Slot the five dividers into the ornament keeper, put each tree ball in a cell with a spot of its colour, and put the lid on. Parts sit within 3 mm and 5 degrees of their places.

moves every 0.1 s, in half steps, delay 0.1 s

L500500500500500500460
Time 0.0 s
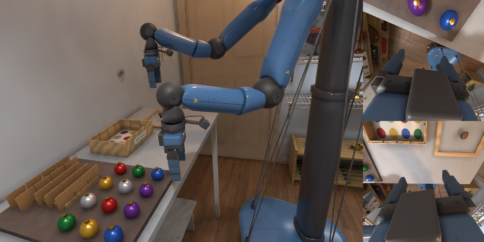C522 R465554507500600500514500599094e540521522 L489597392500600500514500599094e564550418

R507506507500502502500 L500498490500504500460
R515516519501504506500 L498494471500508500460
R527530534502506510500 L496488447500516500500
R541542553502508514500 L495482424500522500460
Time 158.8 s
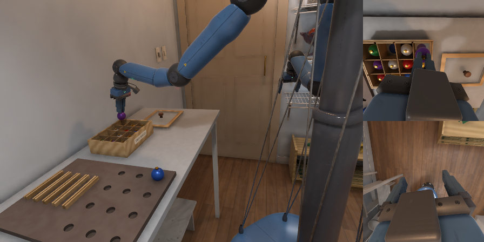C522 R659601586503594534600500491094e650569490 L413587519477596513551500586011e495539471

L496516497
L494534497502500502500
L496548497
L500554498
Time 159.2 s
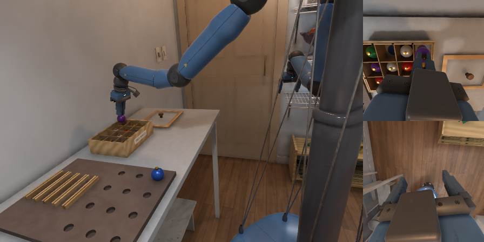C522 R659602587503594534600500491094e650569490 L412593519476596514551500586011e495539471

L502552498
L502544498
L500530500
L500516500500500500507
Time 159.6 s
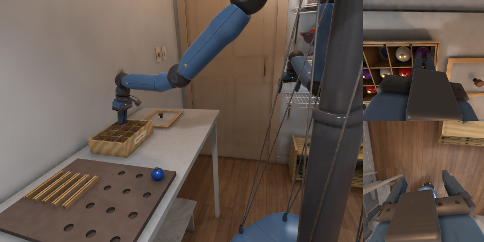C522 R659602586503594534600500491094e650569490 L412604519476596514551500586011e495539471

L500506500
L500502500
hold
hold
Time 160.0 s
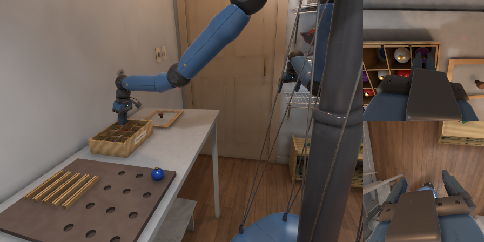C522 R659602586503594534600500491094e650569490 L412605519476596514551500586018e495539471

hold
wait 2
L500480500
L503460496
L511448479500496500500
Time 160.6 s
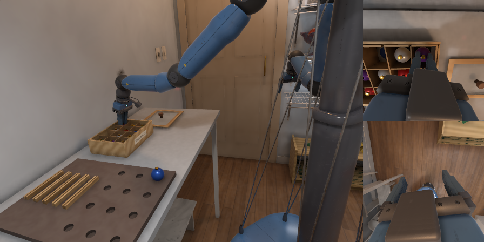C522 R659602586503594534600500491094e650569490 L412602519476596514551500586018e496540470

L523446457500490500508
L535464430500484500500
L544488412500480500500
L547502404500480500500
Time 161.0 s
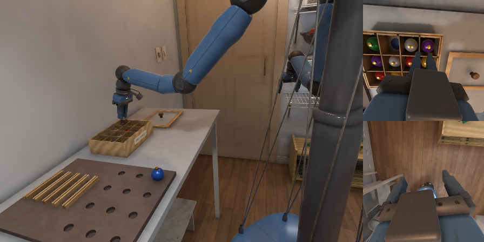C522 R659602587503594534600500491094e650569490 L417593510474596513544500590018e502547465

L547504402498480498500
L547504404498478498500
L547502404500478500500
L547502402500478500500
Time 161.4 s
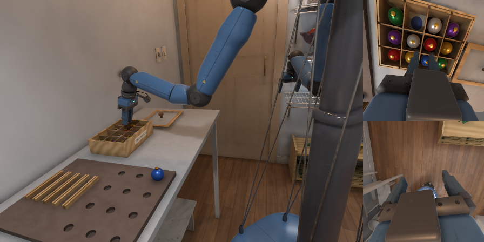C522 R659601586503594534600500491094e650569490 L429593487473596508528500596026e518560452

L549504402498478498500
L549504404498478498500
L547502404498478500500
L547502404498478500500
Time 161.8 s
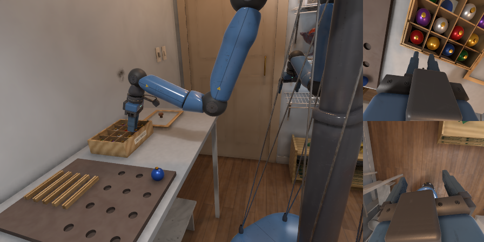C522 R659601586503594534600500491094e650569490 L440594466472596503512500599026e530565443

L547504404500478500500
L547504404500480500500
L549502406498480498500
L549502406498478498500
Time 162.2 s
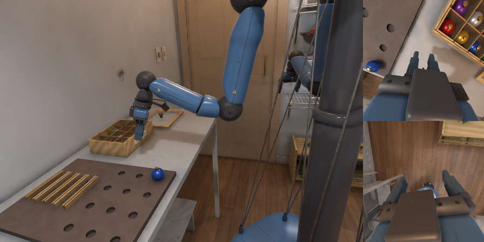C522 R659602586503594534600500491094e650569490 L451594445472596499496500600026e542568438

L547502406500478500500
L547502404500478500500
L547502404498478500500
L544502410498480500500
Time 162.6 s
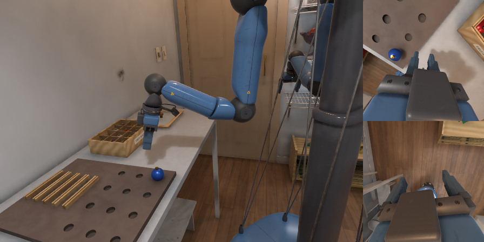C522 R659602586503594534600500491094e650569490 L462594424473596495479499598026e552569437

L541504419498482498500
L529510442498488498500
L515514466498492500500
L506512485
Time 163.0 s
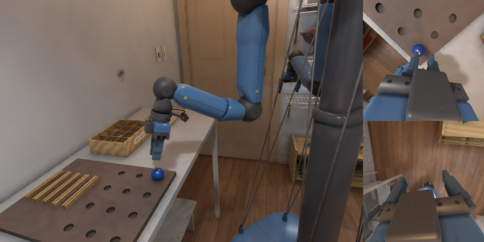C522 R659601586503594534600500491094e650569490 L470596409474596492468500595026e556569438

L501504496
hold
hold
L498510498
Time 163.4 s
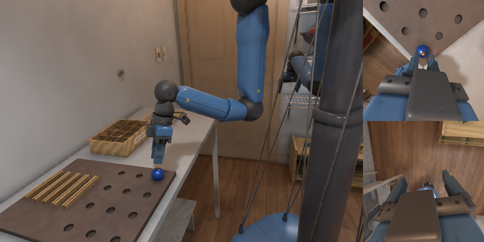C522 R659602586503594534600500491094e650569490 L470597408474596491467500594026e556569438

L496522497
L496528497
L498528498
L500524498502500502500
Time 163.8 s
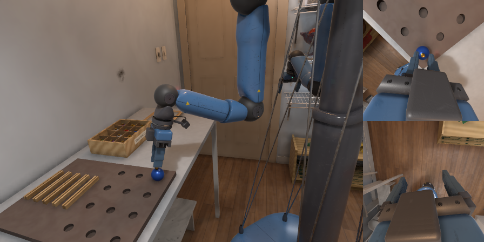C522 R659601586503594534600500491094e650569490 L470602407474596491467500594026e557569438

L500516500
L500506500500500500500
hold
hold
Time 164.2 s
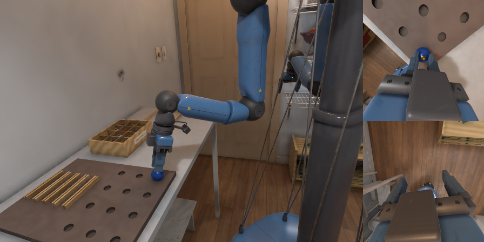C522 R659602586503594534600500491094e650569490 L470605407474596491467500594026e558569439

L500500500500500500483
hold
hold
hold
hold
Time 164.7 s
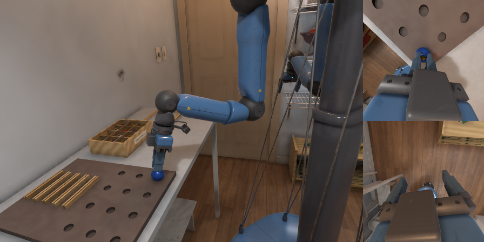C522 R659602586503594534600500491094e650569490 L470604407474596491467500594011e558569439

hold
L500502500500500500497
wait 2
L500484500
L500462502
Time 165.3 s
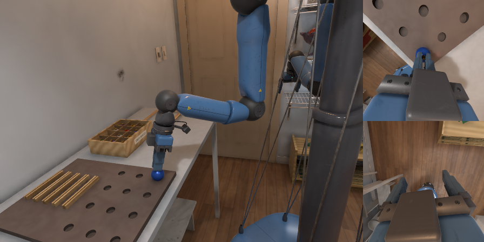C522 R659602586503594534600500491094e650569490 L470603407474596491467500594011e557569439

L495434503
L490418513500504500500
L470432538500510500500
L450456563500514500500
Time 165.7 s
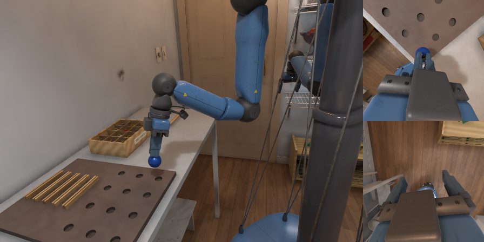C522 R659601586503594534600500491094e650569490 L467588411473596492471500596011e550569436

L440480576500518498500
L435494581500518498500
L435498583500518500500
L435500583502520500500
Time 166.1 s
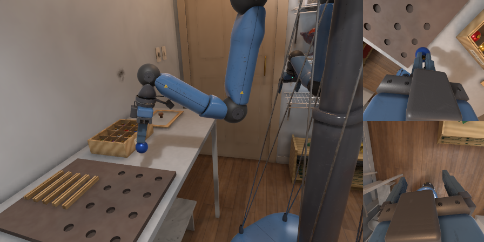C522 R659601586503594534600500491094e650569490 L454586427474596494482501598011e541568436

L435500583502520500500
L437498583502520502500
L437500583500520502500
L435500583500520500500
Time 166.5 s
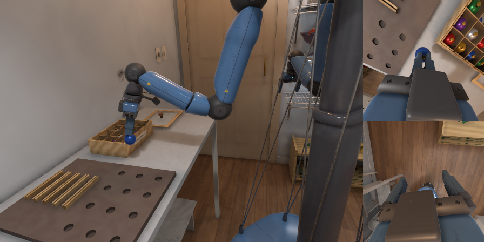C522 R659601586503594534600500491094e650569490 L438586447473596499499501600011e525564440

L435500583502520500500
L435498583502520500500
L435498581500520500500
L435498583500518502500
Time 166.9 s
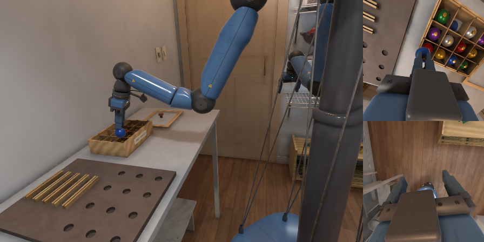C522 R659601586503594534600500491094e650569490 L425586463474596503512500599011e515560445

L435500583502518502500
L435500581502520500500
L438498577502520500500
L443500570500516500500
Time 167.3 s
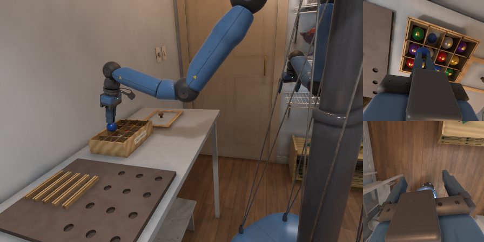C522 R659602586503594534600500491094e650569490 L409586484474596507528500596011e498547455

L460506549500512502500
L478512527502508502500
L491510509
L498502500
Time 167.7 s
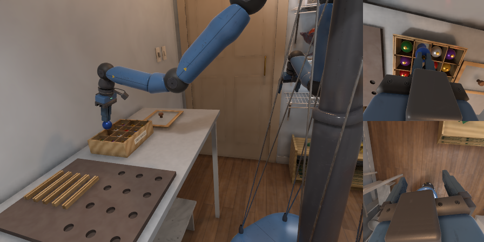C522 R659602587503594534600500491094e650569490 L403587491475596509534500594011e493541459

hold
hold
L499516496
L497534495
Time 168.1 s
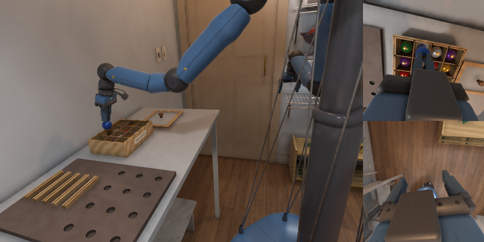C522 R659602586503594534600500491094e650569490 L402589491474596509534500594011e492541459

L497548495
L498554498
L500552500
L502544500
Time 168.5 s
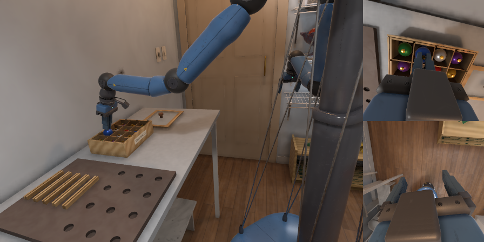C522 R659601586503594534600500491094e650569490 L402600490475596509534500594011e492542459

L502530500
L500518500500500500507
L500506500
hold
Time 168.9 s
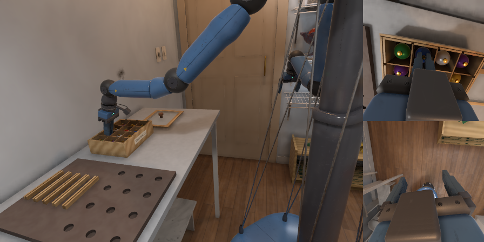C522 R659602586503594534600500491094e650569490 L402605490475596509534500594011e492541459

hold
hold
hold
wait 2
L500484500
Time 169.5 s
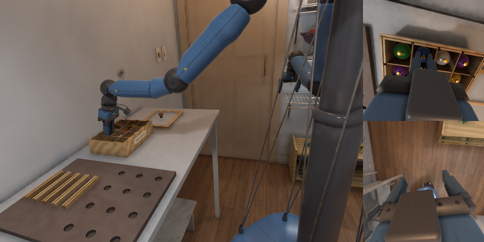C522 R659602586503594534600500491094e650569490 L402605490474596509534500594018e492541459

L502464502
L512448514
L526442528500500498538
L543460551498500498500
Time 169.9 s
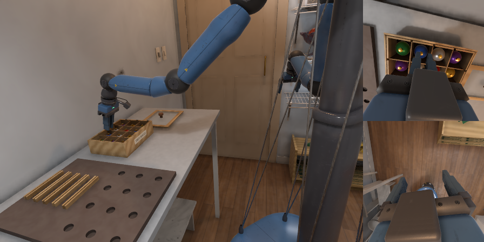C522 R659601586503594534600500491094e650569490 L405595494475596510534500594018e494543460

L558488570499500496500
L565502577499500496500
L565502577499500496500
L565502577499500496500
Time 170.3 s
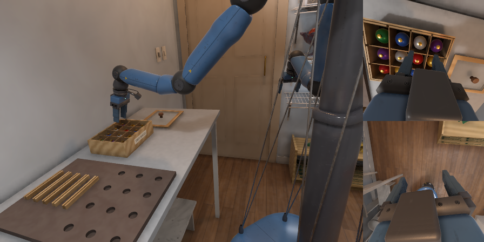C522 R659602587503594534600500491094e650569490 L418593510477597508534500594056e501546467

L563502574499500496500
L563502574499500496500
L565502577499500494500
L565502577499500494500
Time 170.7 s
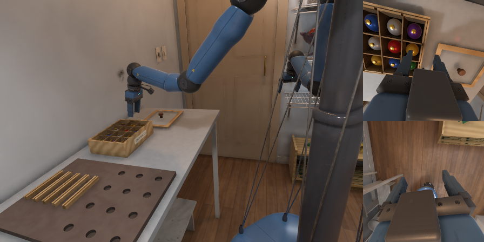C522 R659601586503594534600500491094e650569490 L430594525480598507534500594056e505546472

L563502576499500496500
L563502576499500496500
L565502577499500496500
L565500577499500496500
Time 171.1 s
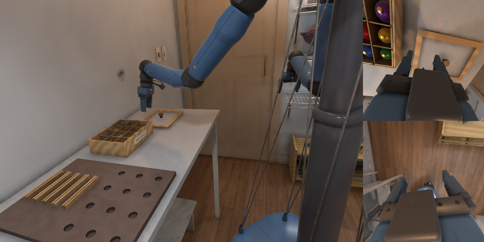C522 R659602586503594534600500491094e650569490 L446595545484599506533500594056e510543483

L563502574499502496500
L556512567499502496500
L546526554499500496500
L527532533
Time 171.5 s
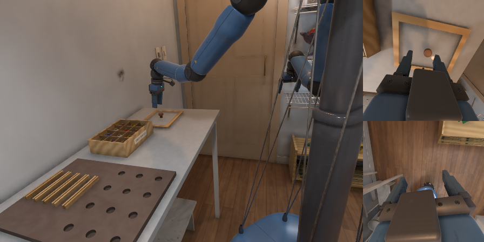C522 R659602587503594534600500491094e650569490 L459598559487599504534501594056e513538492

L510530512
L502518500
hold
hold
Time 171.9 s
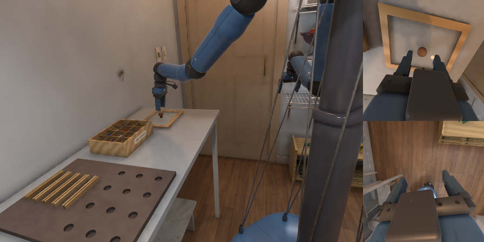C522 R659601586503594534600500491094e650569490 L460602561487599504534500594056e514537494

hold
L498516498
L499532496
L499538496502500500500
